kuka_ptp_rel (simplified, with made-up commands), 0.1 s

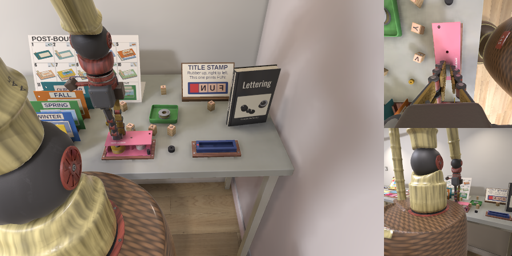R joints -21 -9 43 120 -1 24 90, 352 125 76, 1 0 -100, -93 -38 -1, 9. Torso joints 263. Base. Camera -81 -252 567, 71 23 -66, 32 -95 2

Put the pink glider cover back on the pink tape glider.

PTP_REL {A1 -0.01, A2 0.13, A3 0.16, A4 -0.01, A5 0.00, A6 -0.29, A7 0.01}
GRIP(0.1)
